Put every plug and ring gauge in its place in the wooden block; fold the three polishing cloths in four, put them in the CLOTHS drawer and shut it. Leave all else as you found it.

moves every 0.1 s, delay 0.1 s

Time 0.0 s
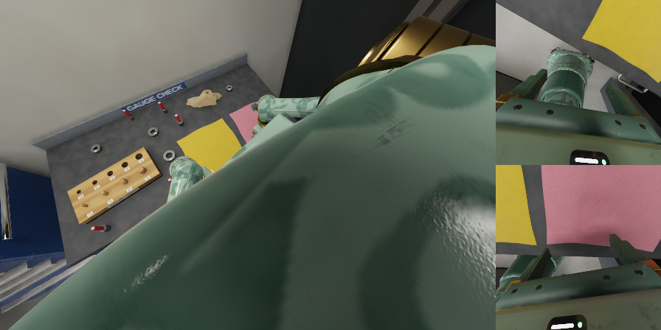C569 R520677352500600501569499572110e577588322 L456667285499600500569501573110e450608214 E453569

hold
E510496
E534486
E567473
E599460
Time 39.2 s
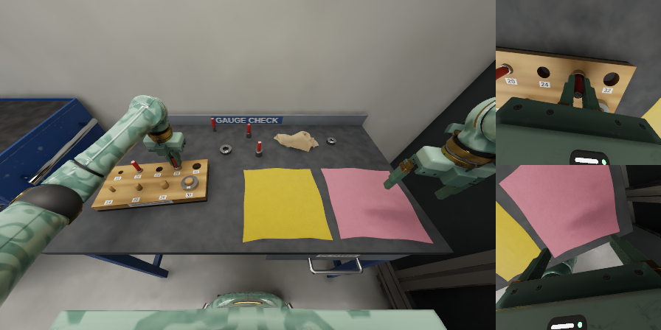C550 R609596305501600500596499474110e637550240 L433619349500600500600500499014e402578285 E500550

L500503499
L500501500
hold
hold
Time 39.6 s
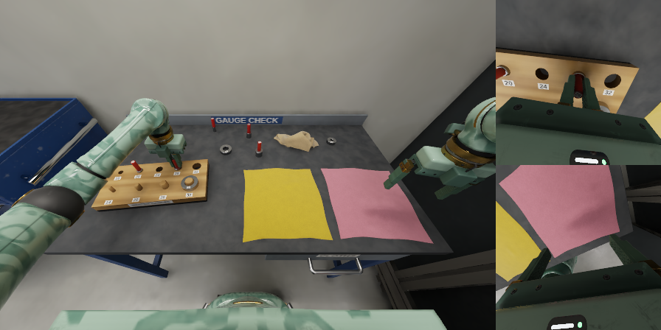C550 R609596305501600500596499474110e637550239 L433620349500600500600500499014e403579285 E500550

hold
L500500499
L500501499500500500526
hold
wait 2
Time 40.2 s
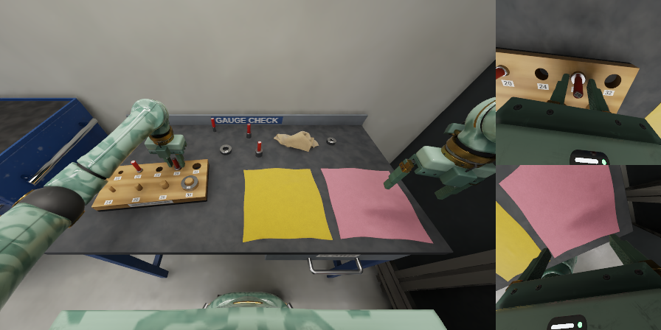C550 R609596305501600500596499474110e637550240 L433621349500600500600500499040e403579285 E500550

hold
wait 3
L500491500
L499482500
L499475500
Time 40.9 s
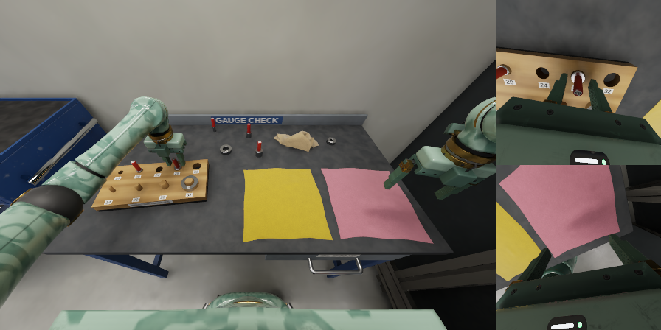C550 R609596305501600500596499474110e637550239 L433618349500600500600500499040e403578285 E500550

L499472500
L499476499
L500482499
L500491500
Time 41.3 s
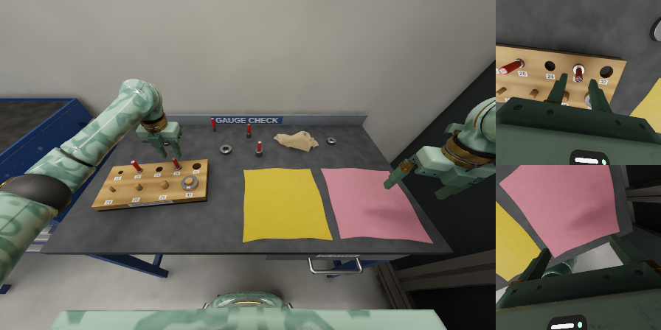C550 R609596305501600500596499474110e637550240 L433607349500600500600500499040e400571287 E500550

hold
hold
hold
hold
B503500500
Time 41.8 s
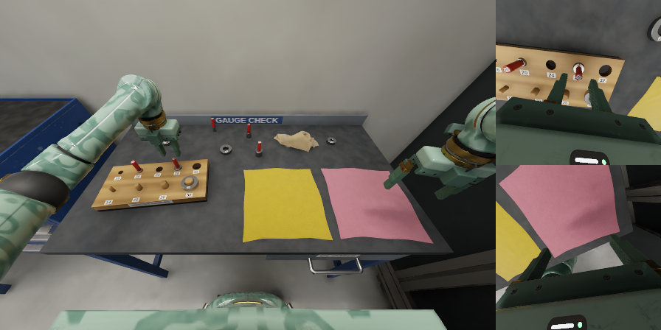C550 R609596305501600500596499474110e637550240 L433606349500600500600500499040e400570288 E500550

B508500500
B513500500
B517500500
B520500500
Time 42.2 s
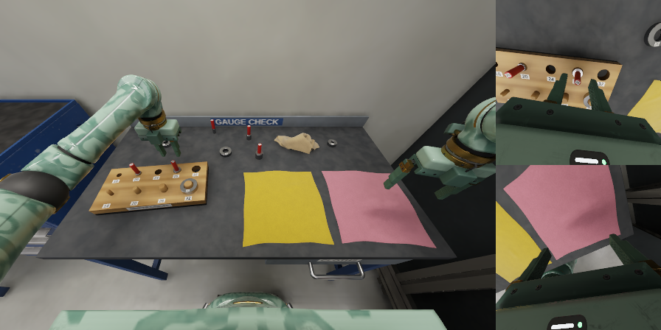C550 R609596305501600500596499474110e637550240 L433606349500600500600500499040e400570288 E500550

B523500500
B524500500
B522500500
B520500500
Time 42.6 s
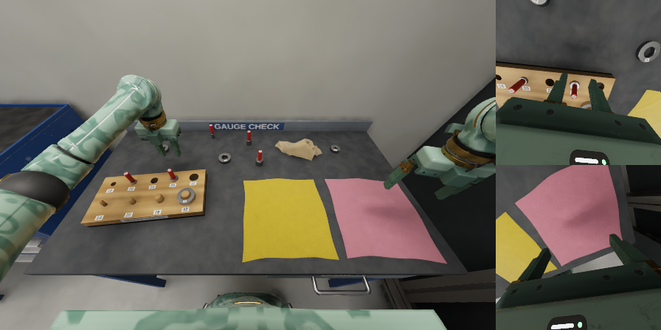C550 R609596305501600499596499474110e637550239 L433606349500600500600500499040e400570287 E500550

B518500500
B514500500
B508500500
hold
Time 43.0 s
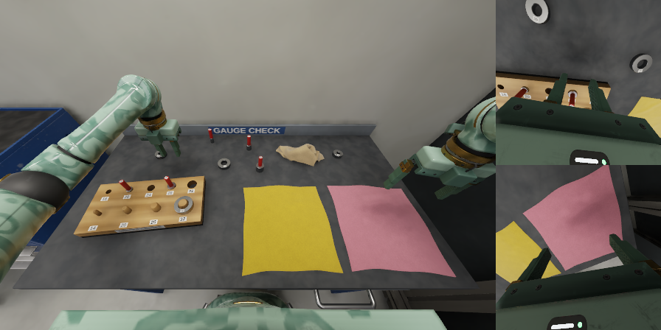C550 R609596305501600499596499474110e637550239 L433606349500600500600500499040e400570287 E500550

hold
hold
L500500500
Le502504500
